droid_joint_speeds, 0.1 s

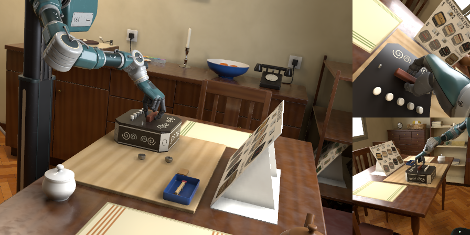R joints 54 34 -88 111 21 -75 78, 478 -4 876, -3 0 -100, 99 12 -2, 24, tips 14 27 125, 24 66 125, 7 67 125, -10 43 56, -22 42 51. Torso joints 787. Base. Camera 1114 -1374 1321, -35 89 -28, 91 40 13

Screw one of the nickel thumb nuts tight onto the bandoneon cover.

[0.00, 0.00, 0.00, 0.00, 0.00, 0.00, 0.00, 0.67, 0.000, 0.000, 0.000, 0.000, 0.000, 0.000, 0.000, 0.000, 0.000, 0.000, -0.005, 0.015, 0.004, -0.004, 0.014, 0.000, 0.000, 0.000, 0.00]
